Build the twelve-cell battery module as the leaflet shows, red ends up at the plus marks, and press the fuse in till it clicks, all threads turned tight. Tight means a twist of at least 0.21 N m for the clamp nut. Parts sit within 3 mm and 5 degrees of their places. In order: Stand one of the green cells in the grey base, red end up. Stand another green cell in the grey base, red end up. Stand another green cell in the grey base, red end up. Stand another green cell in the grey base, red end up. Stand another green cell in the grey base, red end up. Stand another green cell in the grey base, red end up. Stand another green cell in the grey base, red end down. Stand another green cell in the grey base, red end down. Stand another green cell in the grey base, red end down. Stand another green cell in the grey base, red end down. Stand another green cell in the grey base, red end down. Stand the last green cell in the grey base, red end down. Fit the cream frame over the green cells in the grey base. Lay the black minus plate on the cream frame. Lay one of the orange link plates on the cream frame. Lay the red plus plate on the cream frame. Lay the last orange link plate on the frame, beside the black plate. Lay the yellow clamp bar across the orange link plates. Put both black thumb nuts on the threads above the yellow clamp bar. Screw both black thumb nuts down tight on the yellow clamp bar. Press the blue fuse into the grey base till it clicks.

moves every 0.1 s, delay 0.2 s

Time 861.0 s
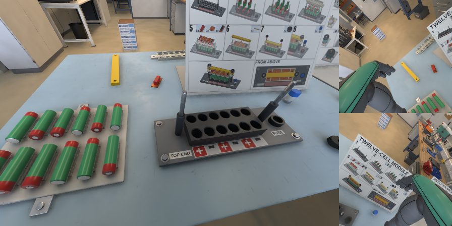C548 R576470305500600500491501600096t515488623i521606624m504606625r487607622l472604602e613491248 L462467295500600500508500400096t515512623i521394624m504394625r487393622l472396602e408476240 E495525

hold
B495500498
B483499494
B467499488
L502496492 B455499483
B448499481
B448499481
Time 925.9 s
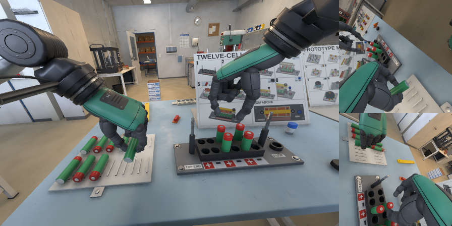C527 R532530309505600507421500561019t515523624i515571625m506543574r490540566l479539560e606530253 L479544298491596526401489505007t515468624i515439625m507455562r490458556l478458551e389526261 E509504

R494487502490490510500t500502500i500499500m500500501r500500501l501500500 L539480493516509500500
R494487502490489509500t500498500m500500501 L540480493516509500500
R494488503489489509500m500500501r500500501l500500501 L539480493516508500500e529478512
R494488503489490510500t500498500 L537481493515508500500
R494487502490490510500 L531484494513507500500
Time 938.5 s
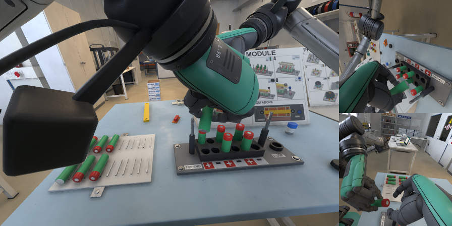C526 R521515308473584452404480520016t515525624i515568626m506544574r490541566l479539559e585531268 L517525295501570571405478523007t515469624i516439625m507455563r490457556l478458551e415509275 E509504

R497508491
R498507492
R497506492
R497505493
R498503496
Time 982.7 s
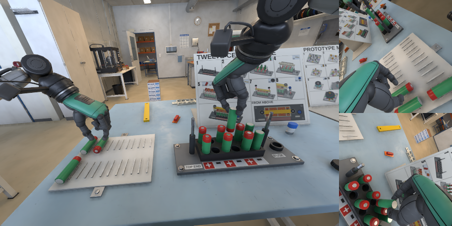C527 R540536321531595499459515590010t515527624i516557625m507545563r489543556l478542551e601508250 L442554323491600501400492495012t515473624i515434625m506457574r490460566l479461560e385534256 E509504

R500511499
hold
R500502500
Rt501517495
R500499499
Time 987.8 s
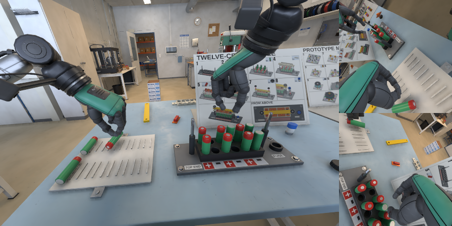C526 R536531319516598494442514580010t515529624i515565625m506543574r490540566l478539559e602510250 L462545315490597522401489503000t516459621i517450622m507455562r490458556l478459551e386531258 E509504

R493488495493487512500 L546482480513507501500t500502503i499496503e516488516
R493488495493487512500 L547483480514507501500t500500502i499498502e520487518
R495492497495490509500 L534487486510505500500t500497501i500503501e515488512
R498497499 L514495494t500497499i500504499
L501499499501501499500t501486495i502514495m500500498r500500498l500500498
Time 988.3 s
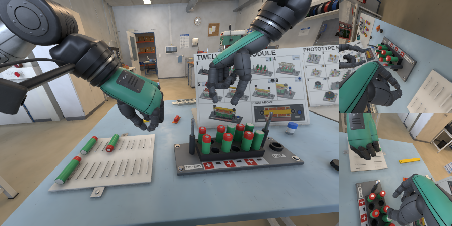C526 R531524316497599483422508561015t515526624i515568626m506543574r490541566l479539560e601513253 L488536306493588547402485513000t515460624i516446625m506457574r490460566l479461559e394525266 E509504

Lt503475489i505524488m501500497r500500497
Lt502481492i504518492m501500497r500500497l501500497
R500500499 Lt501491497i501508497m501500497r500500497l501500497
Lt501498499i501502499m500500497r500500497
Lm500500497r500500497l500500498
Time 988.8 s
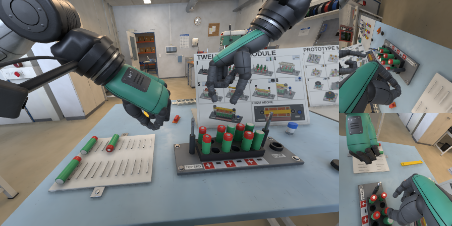C526 R531524316496598482420508560015t515526624i515568626m506543574r490541566l479539560e600514254 L489535305494587549402486514000t515457624i517449625m507457571r490460563l479461557e396523267 E509504

L496501502499499500500t501499499i501502499
L488504506496498499500t500501499i500499500m500500501r500500502l500500501
L479508511492497499500t500506500i499494501m500500505r500500504
L470511516489495498500t500507501i499493501m500500506
L464513519487493498500t500508501i499493501l500500502
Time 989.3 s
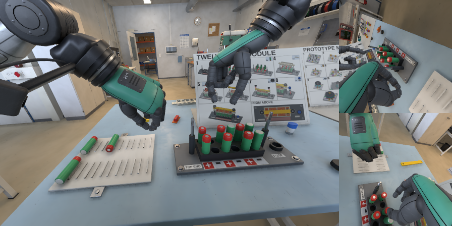C526 R531524315496598482420508560015t515526624i515568626m506543574r490541566l479539560e600514254 L486536307494589545402487512000t515460623i517446625m507457569r490460561l479461555e394524266 E509504

L461515520486493498500i499496500r500500502
L461515520486493498500t500504500i499496499r500500502l500500502
L461515521486493498500t500503500i499497499l500500502e492505491
L461515521487493498500t500503500i499496500
L463515520487493498500t500503500i499496500
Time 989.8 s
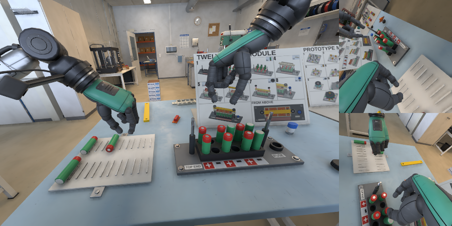C526 R531524315496598482420508560015t515526624i515568626m506543574r490541566l479539560e600514253 L466545316494598520400494502006t515469624i515438626m507457574r490460565l479461558e388531261 E509504

L470516515489495499500t500503500i500496500
L481515510493497499500
L491512505497498500500
L497506501
hold
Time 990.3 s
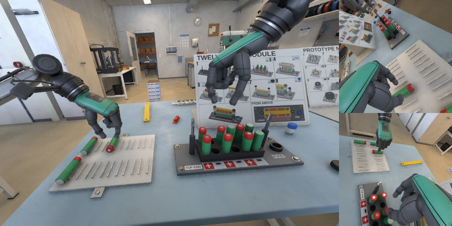C526 R531525316496598482420508560015t515526624i515568626m506543574r490541566l479539560e601514253 L450553324497600501400497494013t515473624i515433625m507457574r490460566l479461559e387534259 E509504

hold
L502505500
L503510499
L502511499
L500510499501500500500
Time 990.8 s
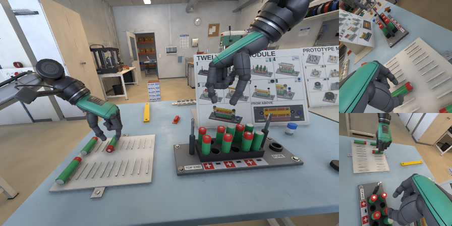C526 R531525316496598482420508560015t515526624i515568626m506543574r490541566l479539560e600514254 L451556324497600501400497494013t515473624i515433625m507457574r490460566l479461559e386535259 E509504

L500509500
L500508500
L500505500
hold
hold
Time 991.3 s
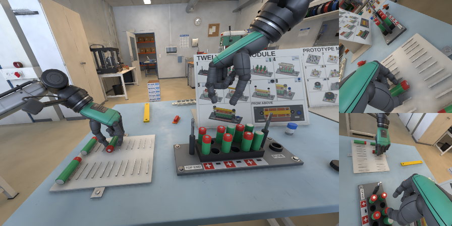C526 R531525316496598482420508560015t515526624i515568626m506543574r490541566l479539560e601514254 L451561324497600501400497493013t515473624i515433625m507457574r490460566l479461559e386536258 E509504

Lt500497500i499501500
Lt501495500i500503500
Lt500495500
Lt501500500i500504500
Lt500501500i500504500
Li500505500
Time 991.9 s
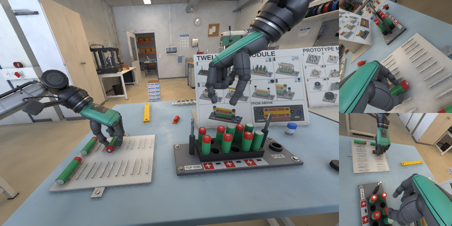C526 R531525316496598482420508560015t515526624i515568626m506543574r490541566l479539560e600514254 L451561324497600502400497494010t515470625i515435625m507457574r490460566l479461559e385537258 E509504

Li501506500
Lt500498500i500502500
Lt501488497i502511496m499500498r500500499l500500499
Lt502477492i504520491m500500497r500500497l500500497
Lt503471488i505527487m500500497l501500497
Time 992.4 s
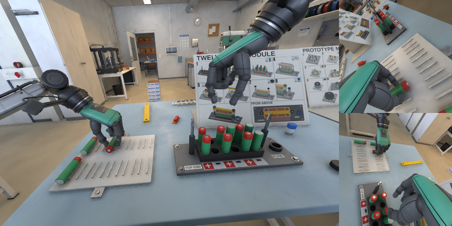C526 R531525316496598482420508560015t515526624i515568626m506543574r490541566l479539560e600514254 L451561324497600502400497493009t515472625i515438626m507457574r490460566l479461559e385537258 E509504

L500500499t503472489m500500497r500500497
Lm500500497r500500497l501499498
Li504526488m500500497l500500498
Lm500500497r500500497l500500498
Rt500499500i500501500 L500498500m500500497r500500497l500500498
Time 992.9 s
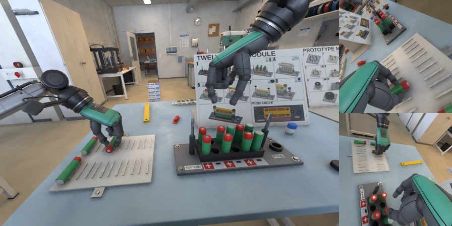C526 R531525316496598482420508560015t515526624i515568626m506543574r490541566l479539560e601514254 L451561324497600502400497493006t515469624i517439625m506456570r490460562l479460556e385537258 E509504

R498497499499497503500 L502490499
R497494498497494505500 L506480497502501500500m500500497r499499498l500499498
R496492497495491508500 L517474491506503501500
R494490496494489510500 L528474485509505502500e503489503
R493490495494488511500 L536476482512506502500m500499498r500499499l500499499
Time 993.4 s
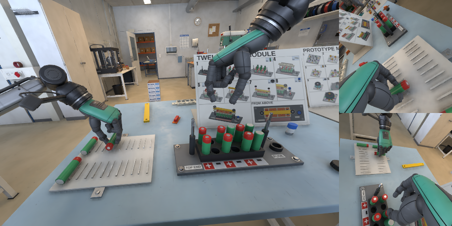C526 R530523315493598480418506556016t515525624i516568626m506543574r490541566l479539560e600515254 L452557323497600503400497494006t515469624i515439625m507456566r490460558l479460553e386536258 E509504

R493489496494487512500 L541480480513506502500
R492490496493487512500 L543482479514507501500
R492490496493488511500 L542482479514507501500r500499499
R493490496494488511500 L542482478514507501500e513488512
R493491495494488510500 L542482478514507501500e516484513
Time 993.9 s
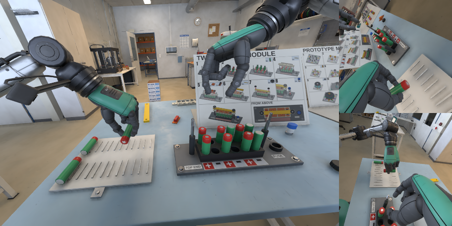C526 R526518312480592466407493536016t515525624i516568626m506543574r490541566l479539560e594518260 L471545315494597525400493504006t515469624i515439625m507455563r490459557l478458551e389531262 E509504

R493498492495492507500 L542483479514507502500e519484515
R493505490497495504500 L542483479514507502500e523483516
R496504492 L542482479514507501500e525482515
L542482479514507501500e527481515
L540484479513507501500e529481513
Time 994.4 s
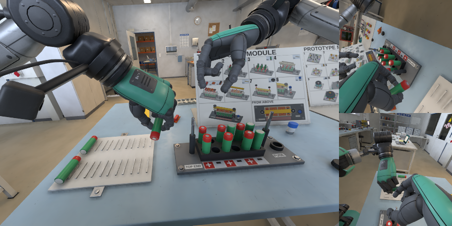C527 R522515308474584453404482521016t515525624i516568626m506543574r490541566l479539560e590522263 L494535304495586550402486514006t515469624i515439625m507455563r490458556l478458551e399522269 E509504

L537486482512506501500e528481510
L529487486510505501500
L520491489507504501500
L510495494504502500500
hold
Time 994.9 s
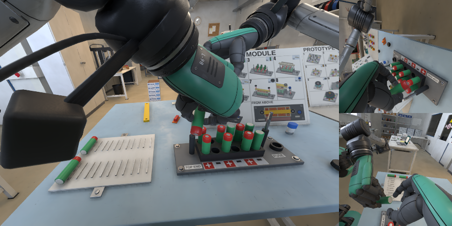C526 R521515307474584453404481520016t515525624i516568626m506543574r490541566l479539560e590522263 L515526296500573569404479521006t515469624i515439625m507455563r490458556l478458551e414512276 E509504

hold
R500500500
hold
hold
R499503496500501501500
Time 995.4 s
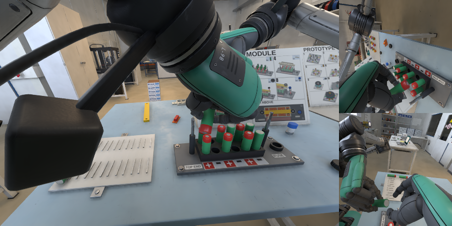C526 R521515307474584453404481520016t515525624i516568626m506543574r490541566l479539560e590522263 L518525294501570571405479522006t515469624i515439625m507455563r490458556l478458551e416511276 E509504

R498507491500501502500
R498508490500501502500
R497507491
R496507492
R497506493
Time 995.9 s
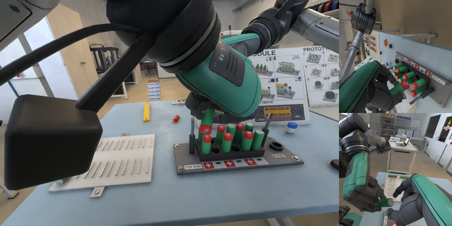C526 R520518304471584453405479522016t515525624i516568626m506543574r490541566l479539560e594525262 L518525294501570571405479522006t515469624i515439625m507455563r490458556l478458551e416511276 E509504

R499503496
hold
hold
Rt500506500i500494500
hold
Ri500494500
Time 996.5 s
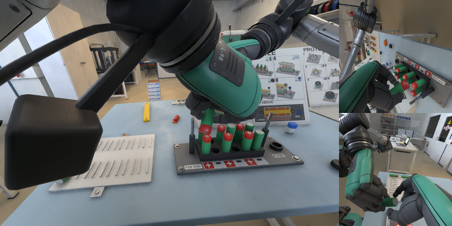C526 R519520302471583453405479522016t515525624i516568626m506543574r490541566l479539560e596527261 L518525294501570571405479522006t515469624i515439625m507455563r490458556l478458551e416511276 E509504

Rt500505500i500496500
Rt500501499i500497499
Rt501507498i501491497m500500499r500500498l500501499
Rt501513496i502484495m500500497r500500497l500500497
Rt502517495i503482494l501500497
R500500499m500500497r500500497l501500497
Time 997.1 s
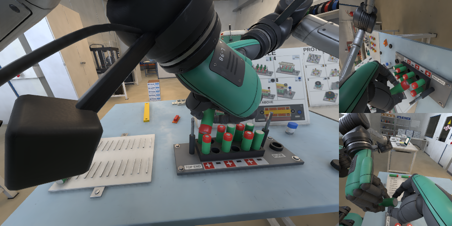C526 R519520302471583453405479522008t515531624i515563626m506543574r490541566l479539560e596527261 L518525294501570571405479522006t515469624i515439625m507455563r490458556l478458551e416511276 E509504

Rt502518494m500500497r500500497l501501497
Rm500500497
Rm500500497r500500497l500500498
Rt501517495m500500497l500500498
Lt502486496i502514496
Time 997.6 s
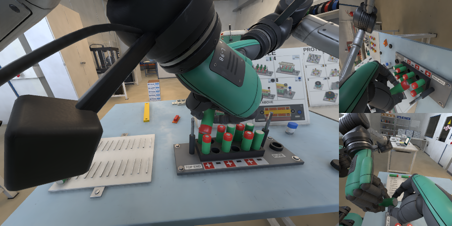C526 R519520302471583453405479522006t515532624i516562626m506544569r490540561l479540555e596527261 L518525294501570571405479522006t515468624i515439625m507455563r490458556l478458551e416511276 E509504

Rm500500497r500501497l500501498 Lt499500500i500501500
Lt500501500i500499500
Rm500500497 Lt500502500i500499499
Lt500502499i500499499
Rt502517494m500501498r500501499l500501499 Lt500503500i500498500
Lt500507500i500493500m500501504r500500503l501502502
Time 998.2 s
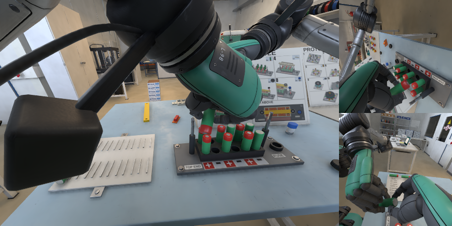C526 R519520302471583453405479522006t515532624i516562626m506544565r490541557l478541552e597527261 L518525294501570571405479522010t515470624i515436625m507455563r490458556l478458551e416511276 E509504

Li500493500r500501504l501503503
Li500495500m500502507r500502508l500502505
Lm500500506
R501499500502501499500e503495497 L498496496m500500506l500500502
R504500501504503497500 L494490489r500500502l501500502
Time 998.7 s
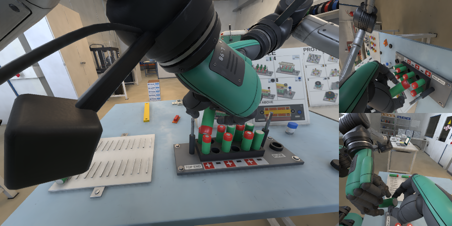C526 R519520302471583453405479522007t515532624i516562626m506545563r490542556l478542551e597527261 L518525294501570571405479522019t515477624i515429625m507457567r490459561l479461554e416511276 E509504

R507501501506506495500 L483492488498498499500t500498500i500501500m499500503r500500502l501500503
R510502501508508492500 L469501494496496498500t501492499i501507499m499500500r500499500l500500502
R511502502510509491500 L458510502495495498500t500498500i500502500m500500501r500500501l500500502e460516483
R511502502511510490500 L453515506494495498500t501491498i501510498m500500498r500500498l500500499
R511502502511510490500 L453516507494495498500t499503501i499498501m500500501r500500501l500500501
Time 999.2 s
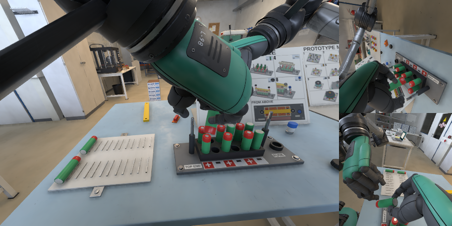C527 R522521303474589463405484528007t515532624i516562626m506545563r490542556l478542551e600524257 L510523291500572569404481520017t515475624i516430625m506457574r490460566l479461559e410512274 E509504

R512503502510510490500 L454517508494495498500
R512503502510510490500 L454516508494495498500t499504501i499496501
R512503502511510490500 L453516508494494498500
R511503502511509490500 L453516507494494499500
R511503502511509490500 L454516507494495499500
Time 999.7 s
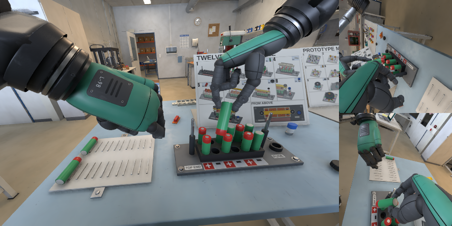C526 R530524306487598485410494543007t515532624i516562626m506545563r490542556l478542551e607521250 L485533294498579561402487513016t515475624i515431626m506457574r490460566l478461560e388525258 E509504

R512503502511510490500 L454517508494495498500t500499500i500501500
R512503502511510491500 L454516508494494498500
R511503502510509491500t503517495r499501499 L453516508494494498500t500498500i500503500
R510504502510509491500 L453516508494495498500t501493499i501507499m500500498r500500498l501500499
R509504502508508492500e504494491 L454516508495495498500t500498500i500502500m500499500r500500499l501500500e494507468
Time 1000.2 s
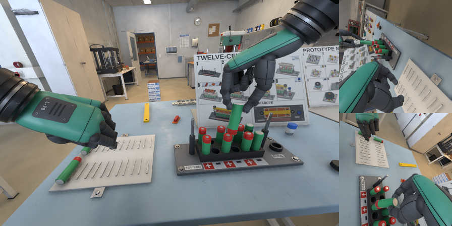C526 R537526308504600507419499558007t515532624i516562626m506545563r490542556l478542551e611518244 L459542298496585552400493504015t515474624i515432625m506457574r490460566l478461560e375533235 E509504

R507502502506506494500 L457516507495495498500t500501500i500499500r500501500
R504501501504504496500 L465515506495496499500i499497500r500500501
L478516504497497500500
L489513501
hold
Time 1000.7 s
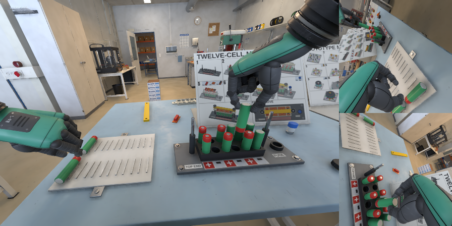C527 R541527309518597519427501568007t516532624i516562626m506545563r489543556l478542551e613516240 L436551301495590543400497496012t515472624i516434625m506456574r490460566l479461560e372536217 E509504

R500499500
hold
L500500500
R500505500 L500502500499500500500
R500513501500499499500 L499506500
